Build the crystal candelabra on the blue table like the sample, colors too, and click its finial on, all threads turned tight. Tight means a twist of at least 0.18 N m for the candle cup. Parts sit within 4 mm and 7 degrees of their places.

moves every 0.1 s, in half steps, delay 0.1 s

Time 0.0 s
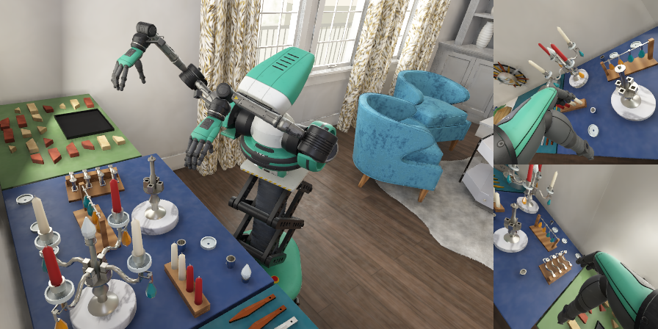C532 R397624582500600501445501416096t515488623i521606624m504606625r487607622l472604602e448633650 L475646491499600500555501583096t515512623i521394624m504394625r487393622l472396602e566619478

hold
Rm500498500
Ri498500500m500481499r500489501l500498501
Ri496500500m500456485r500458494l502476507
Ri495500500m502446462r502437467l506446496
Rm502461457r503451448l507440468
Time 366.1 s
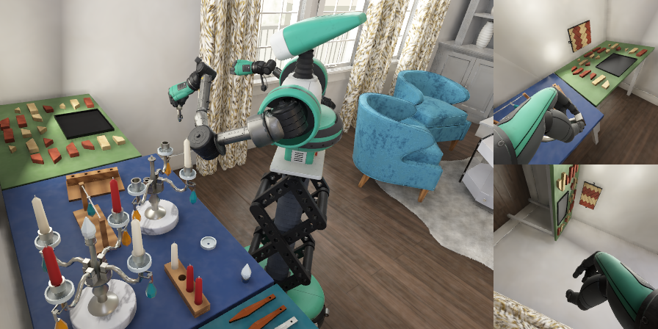C532 R499637699467533588406500465015t515526624i515568626m506544574r490540566l479539559e608654640 L440645593490591539597501524003t516467624i516442626m507455562r490457556l478458551e479641504

B500502494
B500502494
B499502494
B500502495
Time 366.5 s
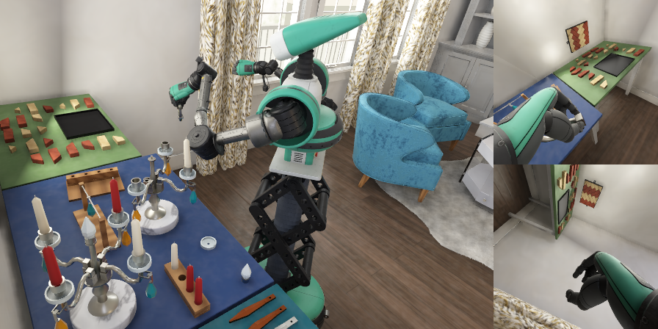C532 R502637699468533589406500466015t515526624i515568626m506544574r490540566l479539559e610654639 L441645594490591539597501522003t516467624i516442626m507455562r490457556l478458551e478641505

B500501496
B500501497
B500501497
B500501497
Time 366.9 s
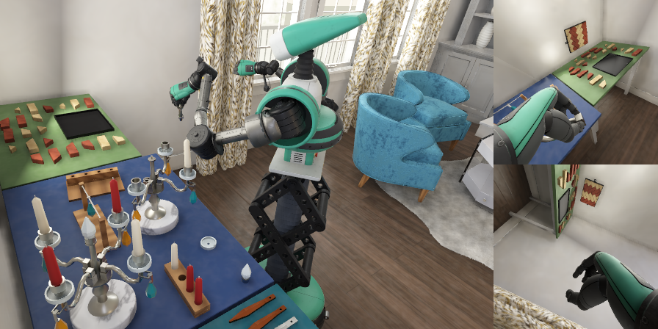C532 R503637699469533589405500467015t515526624i515568626m506544574r490540566l479539559e611654637 L441645595491591539598501521003t516467624i516442626m507455562r490457556l478458551e477641505

hold
hold
B500501498
B500504490
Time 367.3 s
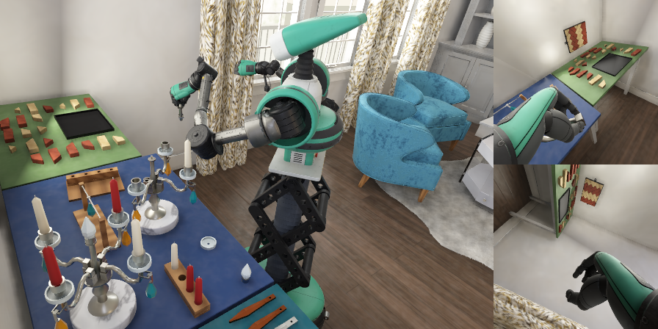C532 R504637699470533589405500468015t515526624i515568626m506544574r490540566l479539559e611654637 L441645595491591540598501521003t516467624i516442626m507455562r490457556l478458551e477641505

B500509474
B499516456
B499521441
B499524433
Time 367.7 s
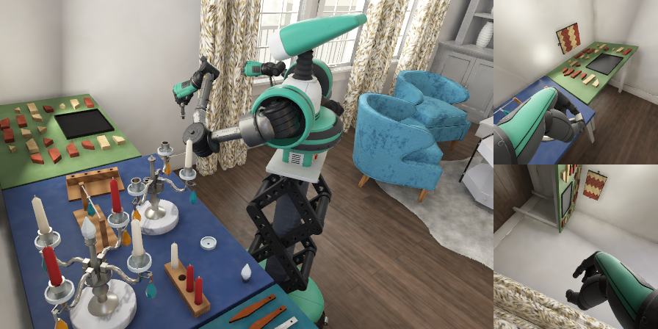C532 R516638700477533592403500476015t515526624i515568626m506544574r490540566l479539559e617654631 L445645602495592540599500512003t516467624i516442626m507455562r490457556l478458551e474641508

B500525431
B500523435
B500519446
B500513463
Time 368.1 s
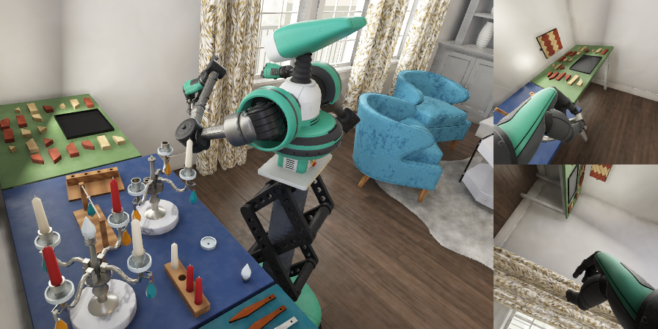C532 R543637695494533594400500494015t515526624i515568626m506544574r490540566l479539559e629654610 L455644612502591541600501494003t516467624i516442626m507455562r490457556l478458551e467641515

B500506482
hold
hold
hold
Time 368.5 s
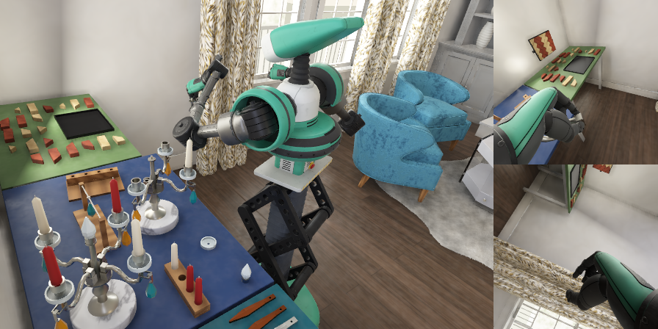C532 R550637694499533594400500499015t515526624i515568626m506544574r490540566l479539559e633654602 L458645615504591540599501489003t516467624i516442626m507455562r490457556l478458551e464641519

hold
hold
hold
hold
